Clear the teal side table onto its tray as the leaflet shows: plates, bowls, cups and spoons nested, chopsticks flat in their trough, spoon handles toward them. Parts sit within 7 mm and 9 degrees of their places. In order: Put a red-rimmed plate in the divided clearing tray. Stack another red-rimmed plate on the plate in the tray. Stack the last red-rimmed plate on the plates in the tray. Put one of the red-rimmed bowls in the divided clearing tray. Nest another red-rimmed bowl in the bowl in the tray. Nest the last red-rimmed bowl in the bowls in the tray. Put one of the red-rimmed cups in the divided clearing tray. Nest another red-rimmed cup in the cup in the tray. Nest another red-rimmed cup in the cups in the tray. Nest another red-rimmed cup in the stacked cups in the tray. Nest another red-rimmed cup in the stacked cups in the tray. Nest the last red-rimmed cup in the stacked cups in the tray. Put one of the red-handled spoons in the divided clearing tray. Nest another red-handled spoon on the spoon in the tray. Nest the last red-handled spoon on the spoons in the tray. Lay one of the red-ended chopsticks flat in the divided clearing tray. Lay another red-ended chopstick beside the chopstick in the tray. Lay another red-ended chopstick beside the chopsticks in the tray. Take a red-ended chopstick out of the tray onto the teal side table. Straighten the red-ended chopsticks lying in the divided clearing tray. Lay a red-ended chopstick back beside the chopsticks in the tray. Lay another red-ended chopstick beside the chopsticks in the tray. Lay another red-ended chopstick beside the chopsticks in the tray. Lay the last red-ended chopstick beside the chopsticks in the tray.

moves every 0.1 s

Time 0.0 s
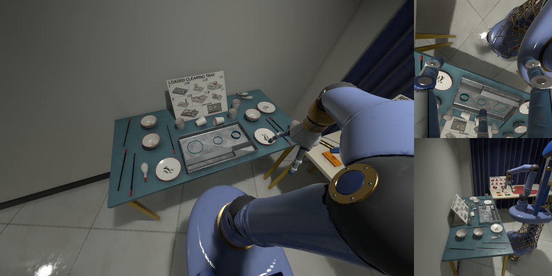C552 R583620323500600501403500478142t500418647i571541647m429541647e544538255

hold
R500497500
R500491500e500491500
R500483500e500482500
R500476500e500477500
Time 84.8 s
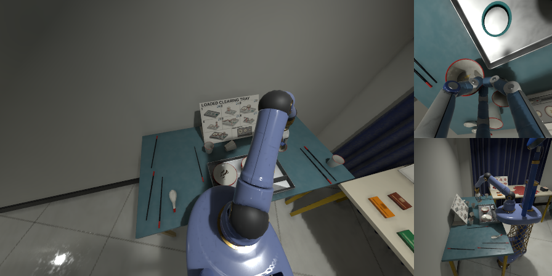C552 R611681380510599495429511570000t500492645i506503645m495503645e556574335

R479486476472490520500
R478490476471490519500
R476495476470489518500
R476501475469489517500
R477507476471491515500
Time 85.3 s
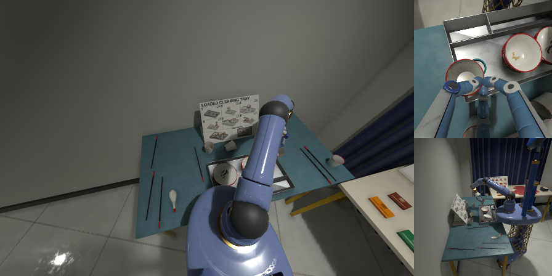C552 R599677365485583446413515547000t500492645i506503645m495503645e562590342

R483514482480494509500
R489517488490497505500
R494512494496499502500
hold
hold
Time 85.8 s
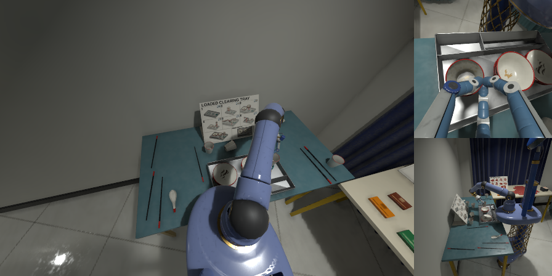C552 R593682359482570430409515539000t500492645i506503645m495503645e562600345

hold
R500507500502499500500
R500515500503499499500
R500520500503499499500
R500520500
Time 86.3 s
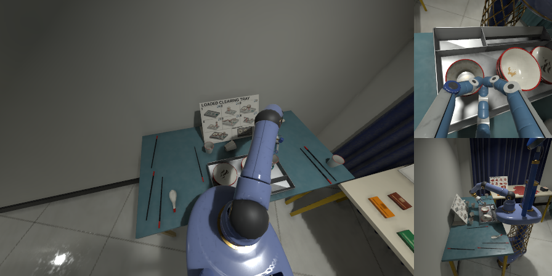C552 R593687359483572432409515538000t500492645i506503645m495504645e562601346

R500516500
R500512500
R500506500
R500502500
hold
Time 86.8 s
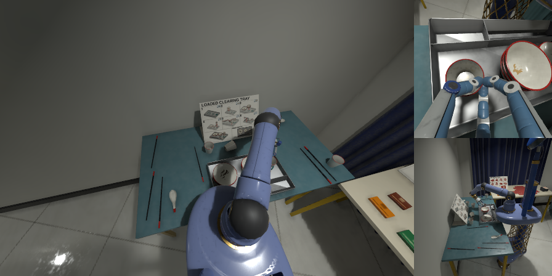C552 R593693359483572433409515538000t500492645i506503645m496503645e563604346

hold
Rt500510495i488493492m512492492
Rt500499500i499500500m501500500
Ri501500500m499500500
Rt500499500i501500500m499501500
Rt500499499i501501499m498501499
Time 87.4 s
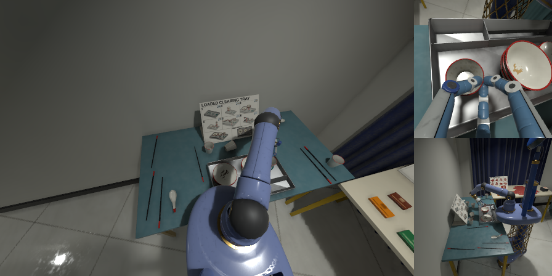C552 R593693359484572433409515538003t500489646i508505646m494505646e563604346

Rt500498499i502501499m498501499
Rt500494500i504503500m494503500
Ri505503501m494503501
Rt500497501m494502501
hold
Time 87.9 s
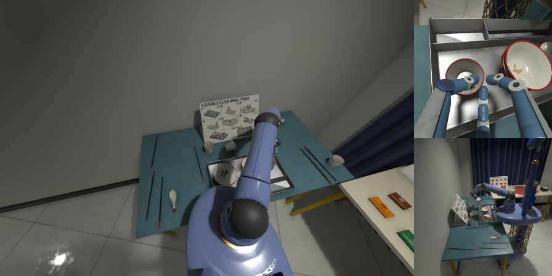C552 R593693359484572433409515538016t500484646i513508646m487508646e563604346

hold
hold
R500491500i501500500
R500482502
R502477510504501499500
R505476520509502497500t500497500i503502500m497502500
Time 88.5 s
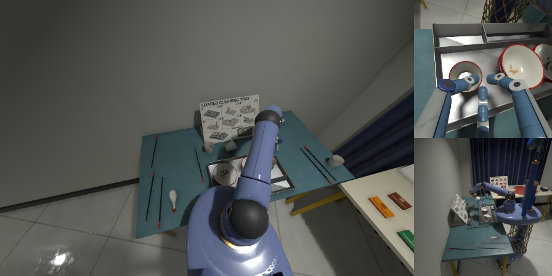C552 R594687361484574435409515539016t500484647i514508646m486508646e562600345

R509478535518503495500t500491500i508505500m492505500
R511483547525504493500t500486500i512507500m488507500e497476493
R513488553529504492500t500483500i515508500m485509500
R513492556530504491500t500483500i516509501m484509501
R513496554529504490500t500483500i516509500m484509500
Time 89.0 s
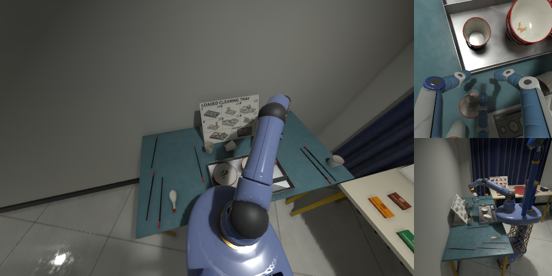C552 R600679386491596472414506550054t500464647i530517647m470517646e562590342

R512499550527504491500m489506500
R509504538519502494500
R507507525510501496500
R503506513
hold
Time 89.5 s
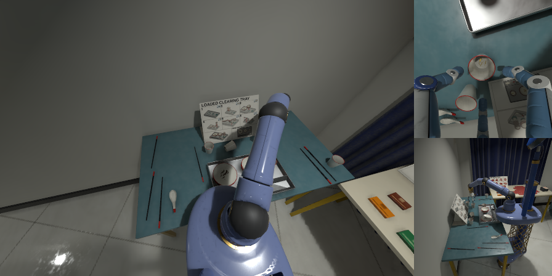C552 R604681404500600499416501554078t500453647i541523646m460523646e562590342

R500500501501500500500
hold
hold
R501508494
R502517489
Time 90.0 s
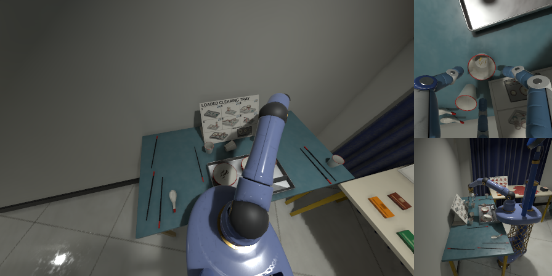C552 R604681405500600500416500554078t500453647i541523646m460523646e562589342

R502522491
R501523496
R500519499
R500514500
R501507500
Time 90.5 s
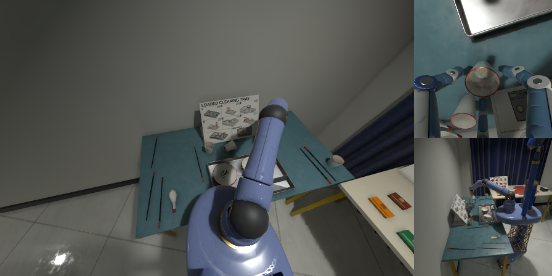C552 R605693402500600500416500554078t500453647i541523646m459523646e563593343

R501502500
hold
Rt500503500i497499500m502499500
Rt500508500i493496500m507496500
Rt500512500i490494500m510494500
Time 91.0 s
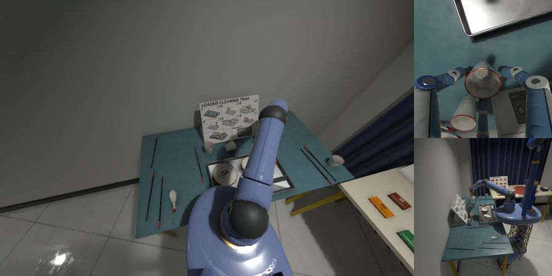C552 R605693402500600500416500554069t500458647i537521646m463521646e563593343

Rt500512500i490494500m510494500
Rt500503499i496498499m504498499
Rt500506498i491495498m509495498
Rt500512496i485491495m516491495
Rt500513497i483491495m517490495
